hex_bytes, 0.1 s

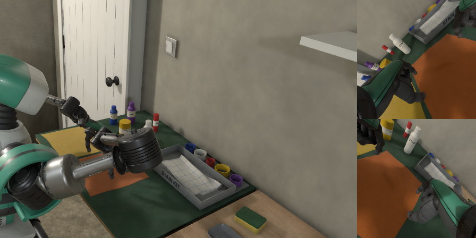R -139 798 1101, -4 100 1, 68 2 73, 37, tips 15 11 124, 15 83 125, 6 43 74, -10 40 66, -21 39 60. L -256 796 1264, 2 100 -3, -88 0 -48, 38, tips 15 -10 125, 15 -83 125, 6 -43 74, -10 -41 66, -21 -39 59. Base. Camera 850, 5 44 90, 99 -11 0

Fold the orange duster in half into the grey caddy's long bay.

80F80385A8008008009D28008008008008008008008008008008008008008008007FD8148608008008009A9800800800800800800800800800800800800800800800800800800
